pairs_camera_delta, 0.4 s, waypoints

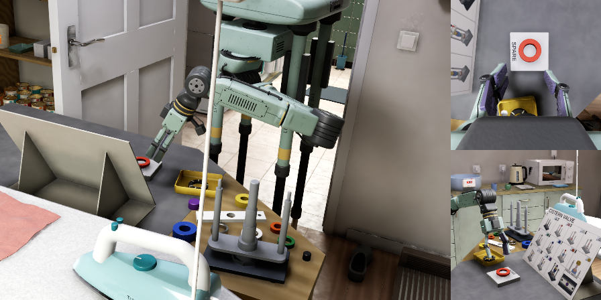R -189 -2 1527, -49 73 48, 25 -41 88, 70. Camera 760, 8 -90 -43

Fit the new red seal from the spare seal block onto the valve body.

position x=-57 y=-6 z=+23 rotation rx=+1.1 ry=+0.4 rz=+6.4
